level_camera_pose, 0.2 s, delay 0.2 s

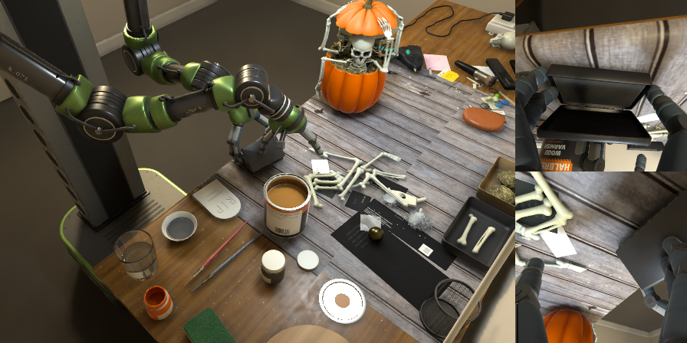R 83 722 726, 13 98 16, -98 10 20, 126, tips 0 -75 146, 12 74 147, -12 75 146. L -7 778 781, 27 88 -39, 82 1 58, 101, tips 0 59 146, 12 -62 147, -12 -56 147. Camera 801, 0 75 67, 100 0 0
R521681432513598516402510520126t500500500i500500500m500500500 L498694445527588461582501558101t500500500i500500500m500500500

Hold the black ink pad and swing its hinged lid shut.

R518689439508597523402503520126 L498695445527588462582500558088t500485501i500517502m500506501
